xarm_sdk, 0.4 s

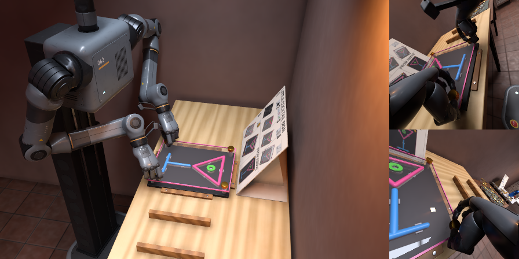R 282 -56 40, 1 2 -100, 78 -62 0, 8, tips 16 30 107, 26 65 108, 6 44 71, -13 40 62. L 243 161 37, 0 0 -100, -81 58 0, 9, tips 16 -29 107, 26 -64 108, 6 -44 70, -13 -41 62. Base. Camera 798 -937 1006, -29 75 -59, 93 37 1
right.set_servo_cartesian([281.9, -56.4, 39.8, -179.7, -1.2, 51.6])
right.set_gripper_position(75)
right.move_thumb(16.4, 29.6, 106.9)
right.move_index(25.6, 65.2, 108.5)
right.move_middle(5.6, 44.0, 70.9)
right.move_ring(-13.2, 40.1, 62.3)
left.set_servo_cartesian([242.7, 160.9, 37.1, 179.9, -0.2, -125.6])
left.set_gripper_position(80)
left.move_thumb(15.8, -28.7, 107.0)
left.move_index(25.5, -64.3, 108.5)
left.move_middle(5.6, -44.2, 70.3)
left.move_ring(-13.2, -40.6, 62.3)
base.move(0.0, 0.0, 0.0)

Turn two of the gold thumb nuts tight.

right.set_servo_cartesian([280.9, -56.2, 39.0, -179.5, -0.9, 38.0])
right.set_gripper_position(0)
right.move_thumb(20.1, 46.9, 98.8)
right.move_index(24.6, 46.2, 97.5)
right.move_middle(5.6, 44.0, 66.8)
right.move_ring(-13.2, 40.1, 58.4)
left.set_servo_cartesian([243.6, 160.7, 37.2, 179.8, -0.6, -139.2])
left.set_gripper_position(0)
left.move_thumb(19.8, -48.4, 97.9)
left.move_index(23.6, -44.4, 97.3)
left.move_middle(5.6, -44.2, 65.6)
left.move_ring(-13.3, -41.6, 57.9)
base.move(-0.1, 0.0, 0.0)
